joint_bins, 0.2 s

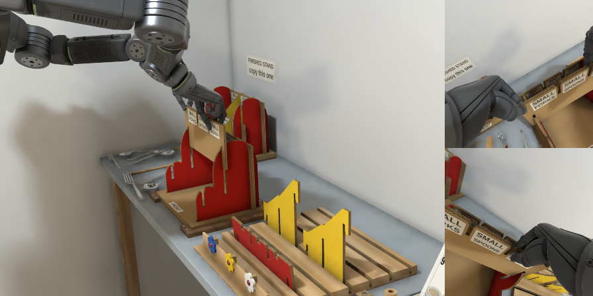R joints 76 29 -110 93 30 -71 110, 572 -126 215, 9 0 -100, 93 -36 9, 0, tips 12 33 105, 22 44 106, 5 47 106, -9 36 47, -18 35 43. L joints 48 24 -60 79 40 -54 43, 604 44 227, -7 -27 -96, -98 18 2, 0, tips 12 -33 104, 14 -45 106, 6 -37 53, -8 -34 48, -18 -34 44. Torso joints 933. Base. Camera -193 -1320 612, 53 79 -31, 82 -57 -6

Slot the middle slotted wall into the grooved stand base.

120 122 124 115 121 136 133 0 128 128 128 128 128 128 128 128 128 128 128 128 128 128 128 123 123 126 114 126 141 124 0 128 128 128 128 128 128 128 128 128 128 128 128 128 128 128 127 128 128 128
